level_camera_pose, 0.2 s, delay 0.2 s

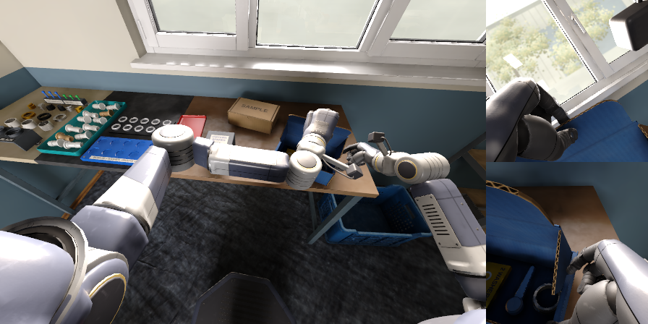R 344 478 404, -49 83 27, 49 0 87, 44, tips 15 6 124, 15 87 125, 7 43 74, -10 40 66, -22 39 59. L 256 345 428, 41 61 68, -26 79 -56, 0, tips 16 -45 123, 16 -55 125, 7 -45 63, -11 -43 56, -22 -42 51. Base. Head 10 50. Camera 579, 0 77 64, 100 0 0
R586619351451583527549500587044t500500500i500500500m500500500r500500500l500500500 L564586357541561568474579444000t500500500i500500500m500500500r500500500l500500500 B500500500 E500500

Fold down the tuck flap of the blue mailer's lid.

R586623351451583527549500587043l500500499 Lt505467480i508536477r501501500
